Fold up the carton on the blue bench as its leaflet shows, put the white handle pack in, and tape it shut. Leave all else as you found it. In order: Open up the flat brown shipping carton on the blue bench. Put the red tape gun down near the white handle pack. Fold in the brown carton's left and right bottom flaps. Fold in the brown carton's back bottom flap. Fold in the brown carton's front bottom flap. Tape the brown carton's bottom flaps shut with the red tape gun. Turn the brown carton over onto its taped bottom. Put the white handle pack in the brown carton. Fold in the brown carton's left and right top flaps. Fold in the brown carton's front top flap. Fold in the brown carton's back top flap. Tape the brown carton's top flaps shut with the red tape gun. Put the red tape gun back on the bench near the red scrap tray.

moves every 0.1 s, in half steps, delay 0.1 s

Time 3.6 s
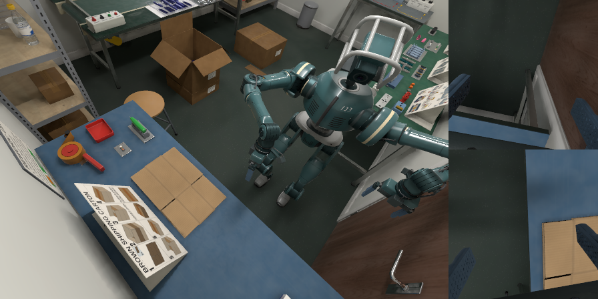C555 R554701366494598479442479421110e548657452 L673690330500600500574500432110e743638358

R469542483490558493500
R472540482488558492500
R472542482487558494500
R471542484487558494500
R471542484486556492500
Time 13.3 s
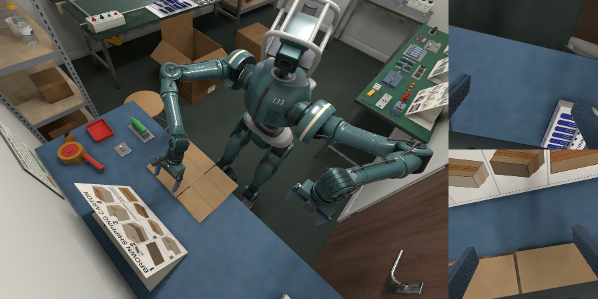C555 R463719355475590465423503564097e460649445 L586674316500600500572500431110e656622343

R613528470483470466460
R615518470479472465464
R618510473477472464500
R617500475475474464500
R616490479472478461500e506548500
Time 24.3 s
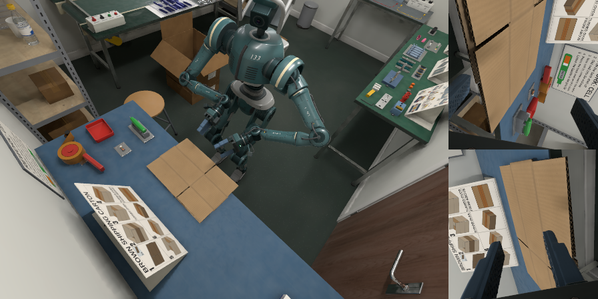C555 R493729436443544430528590533043e469715525 L518733410414538467465408484110e627679402

R499568502481500515500 L518570511490500528460
R497566497481500517500 L514566508489500530460e481558522
R493566494481500515500 L503566503487500530460
R492560491482500513500 L491562502488502528460
R493538494489500509500 L489538501493502517460
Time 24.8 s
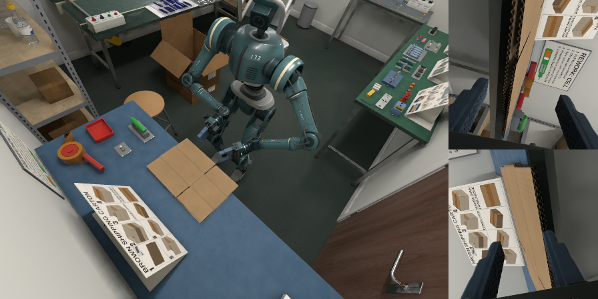C555 R492745436438524425516597518043e473719529 L521750411408513463489401493070e624694408

L496512501498500506460
L500500500500498500464
hold
hold
hold
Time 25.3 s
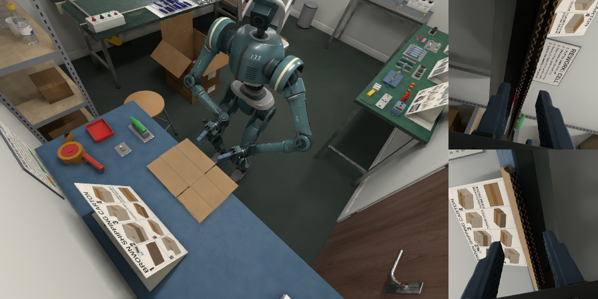C555 R491750435438517424512598513043e475720529 L520755411407505463496400496025e620700410

hold
hold
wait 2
R487504486e495492488
R476508474e493490481
R474508468
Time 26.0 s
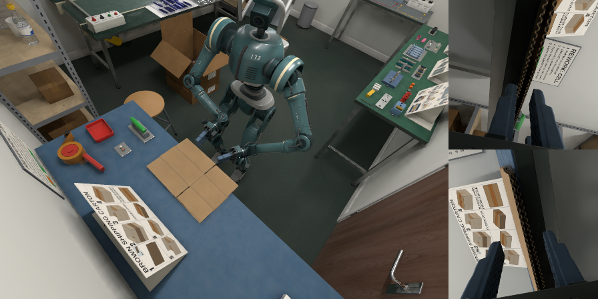C555 R489751433437517424512599513043e475720528 L520755411407505463496400496016e620699410

R474508468
R474506468
R475506470500500500460
R485502481500500500460
R495498495500500500461
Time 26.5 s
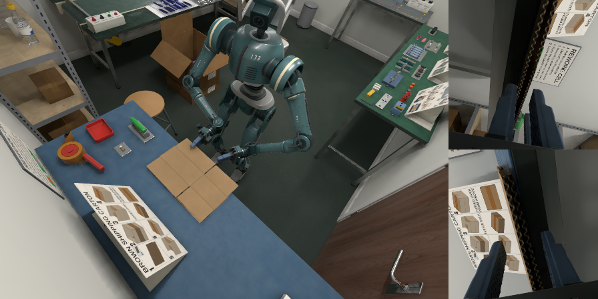C555 R482753425437517424511599513035e474718523 L520755411407505463496400496016e620699410

R500498500
R500496500
hold
R500500500
R500500500
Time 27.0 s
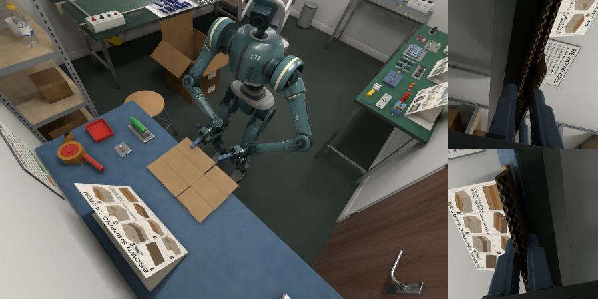C555 R482751424437516424511599512009e474718523 L520755411407505463496400496016e620699410

hold
R500500500
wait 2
R500500500507500491500 L497498497
R501500502512500487500 L495496496
R501502502516500486500 L492494498
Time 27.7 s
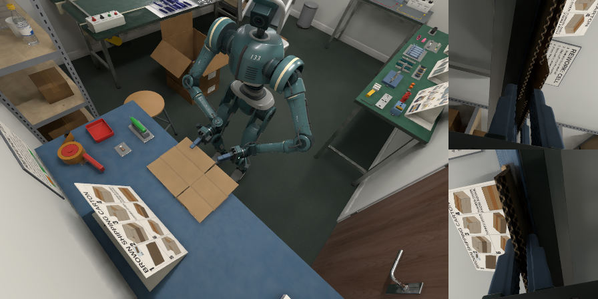C555 R482750424438519424514598513009e473717523 L519754411407505463496400496016e620699410

R503506503518500487500 L492496498
R501506502519500485500 L491496495
R501506504519500485500 L493496496
R501506504
R501506502510500493500
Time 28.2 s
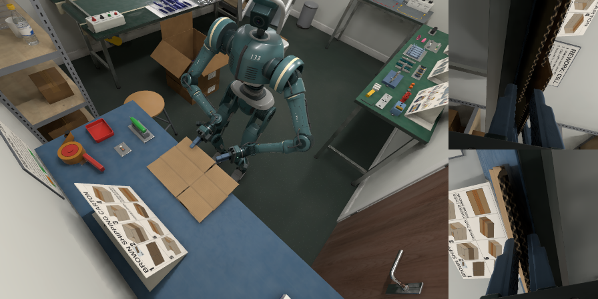C555 R482750425440532426523595522011e471716524 L517753410407505463496400496016e619699410

hold
R501506502507500496500
L497500497
L487500494
L476500489
